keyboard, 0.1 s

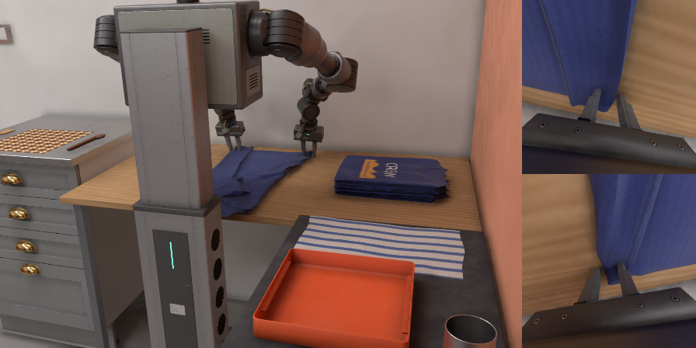R 171 611 1983, 4 95 31, -96 -5 28, 30. L -131 611 2095, 15 95 27, -94 5 34, 30. Base. Camera 628, -1 33 94, 100 4 0

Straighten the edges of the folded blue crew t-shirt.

R> a1 x3 L> d1 s1 x3
